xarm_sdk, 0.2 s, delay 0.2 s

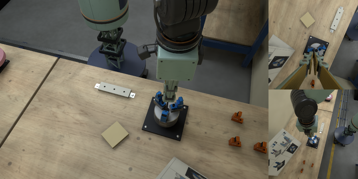R 545 -659 215, 0 0 -100, -23 97 0, 4. Camera 582 -992 778, -22 48 -85, 95 32 -6
arm.set_servo_cartesian([544.8, -658.7, 215.2, 179.7, 0.1, -166.9])
arm.set_gripper_position(18)

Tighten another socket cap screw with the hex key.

arm.set_servo_cartesian([547.8, -653.6, 216.8, 180.0, 0.1, -127.6])
arm.set_gripper_position(0)
